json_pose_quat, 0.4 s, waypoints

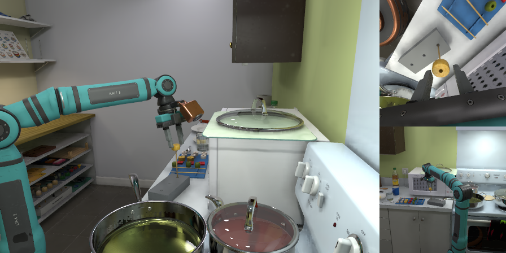R 538 240 182, 21 -13 -97, 71 70 6, 42. Base. Camera 642 -783 491, -5 97 -23, 100 5 -2
{"arm": {"position": [0.538, 0.240, 0.182], "rotation": [0.122, 0.385, 0.915, -0.018], "gripper": 0.042}, "base": [0.000, 0.000, 0.000]}

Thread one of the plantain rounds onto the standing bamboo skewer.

{"arm": {"position": [0.538, 0.241, 0.182], "rotation": [-0.001, 0.485, 0.875, 0.000]}}
